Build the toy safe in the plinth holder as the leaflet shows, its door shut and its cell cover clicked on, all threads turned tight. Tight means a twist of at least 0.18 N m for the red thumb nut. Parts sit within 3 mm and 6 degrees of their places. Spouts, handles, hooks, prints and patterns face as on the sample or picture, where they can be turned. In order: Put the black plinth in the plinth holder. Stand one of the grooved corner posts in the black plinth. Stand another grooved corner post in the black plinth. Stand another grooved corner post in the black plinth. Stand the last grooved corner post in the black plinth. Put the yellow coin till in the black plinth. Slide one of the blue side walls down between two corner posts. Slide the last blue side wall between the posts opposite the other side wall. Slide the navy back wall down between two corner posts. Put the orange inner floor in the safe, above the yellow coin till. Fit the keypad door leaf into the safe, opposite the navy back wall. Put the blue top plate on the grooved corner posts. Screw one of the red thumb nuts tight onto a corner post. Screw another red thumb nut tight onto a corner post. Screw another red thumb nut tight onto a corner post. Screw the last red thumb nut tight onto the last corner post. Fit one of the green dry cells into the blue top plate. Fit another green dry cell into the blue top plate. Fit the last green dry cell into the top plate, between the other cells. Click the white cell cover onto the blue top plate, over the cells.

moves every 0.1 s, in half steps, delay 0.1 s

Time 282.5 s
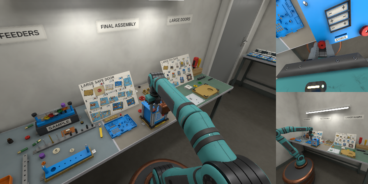C534 R527652421500600500590500544024

hold
R501498499500500500510
R501498499500500500507
hold
hold
R500500500500492500500
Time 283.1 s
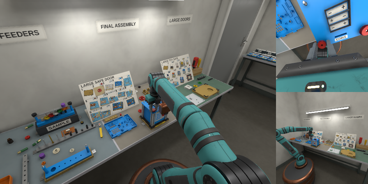C534 R527652421500600500590500544031

R500500500500456500500
R501500501500414500500
R501498501500382500500
R500498500500370500500
R501498499500368500500
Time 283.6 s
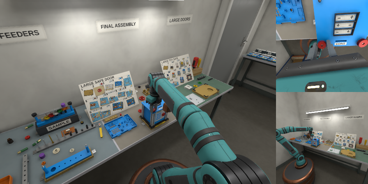C534 R527652421500600500558500582031

R501498499500366500500
R501498499501366501500
R500498500501366501500
R501500499501366501500
R501500499501366499500
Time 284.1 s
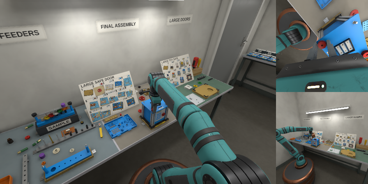C534 R527652421500600500463500593031

R501498499501368499500
R500498500500368500500
R501498501500366500500
R501500501500366500500
R501498499501366501500
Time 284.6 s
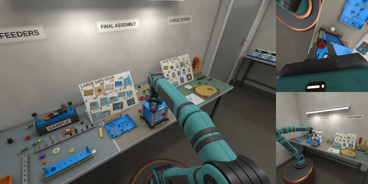C534 R527652421500600500402500520031

R501498499500366500500
R501498499500366500500
R503498500500366500500
R503500500499368501500
R501500499499368501500
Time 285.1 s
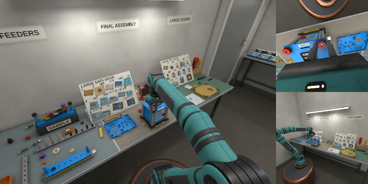C534 R527652421500600500430501429031

R500500500500366500500
R500498500500374500500
R500498500500410500500
hold
hold
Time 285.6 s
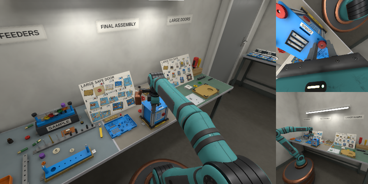C534 R527652421500600500507500400031

R501498499500496500469
hold
hold
hold
R501498499500508500500
R501498499500546500500
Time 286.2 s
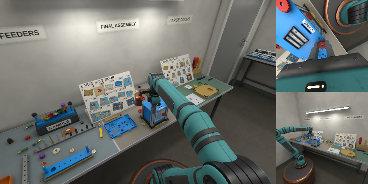C534 R527652421500600500511500401023

R501498499500588500500
R501498499500620500500
R501498499500632500500
R501498499500634500500
R501498499500636500500
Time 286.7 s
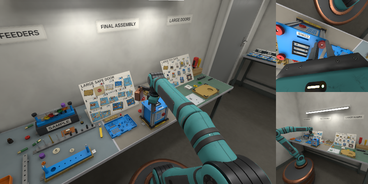C534 R527652421500600500452500412023

R501498499500636500500
R501498499500636500500
R501498499500636500500
R501498499500636500500
R501498499500636500500
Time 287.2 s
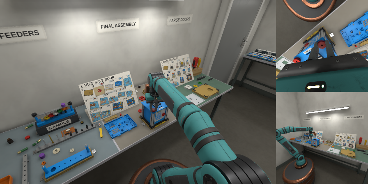C534 R527652421500600500400500503023

R501498499500636500500
R501498499500636500500
R501498499500636500500
R501498499500634500500
R501498499500634500500
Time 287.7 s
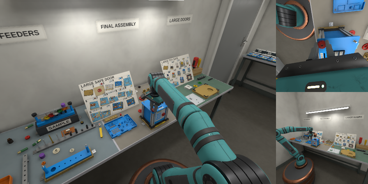C534 R527653421500600500441500581023

R500498500500636500500
R500498500500636500500
R500498500500636500500
R500498500500628500500
R500498500500592500500
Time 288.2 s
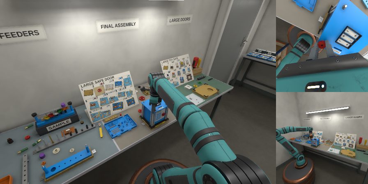C534 R527653421500600500536501593023

R501498499500550500500
hold
hold
hold
hold
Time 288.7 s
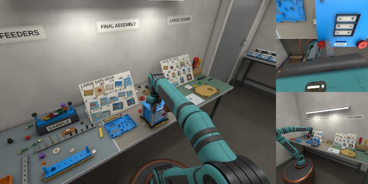C534 R527653421500600500570500572023

R501498499500502500510
R501498499500502500508
hold
hold
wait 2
R500480500
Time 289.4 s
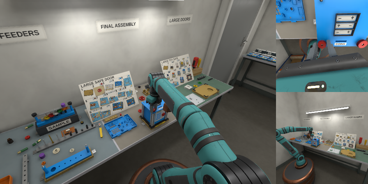C534 R527652421500600500570500571031

R493460499500496500505
R462450495500484500500
R425454492500472500500
R394464489500460500500
R378474488500454500500
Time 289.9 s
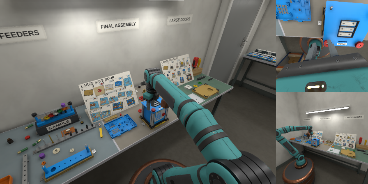C534 R517644420501600500560500580036

R370482485499452501500
R369488483500450503500
R369490483500450503500
R369492483500450503500
R367494485499450501500
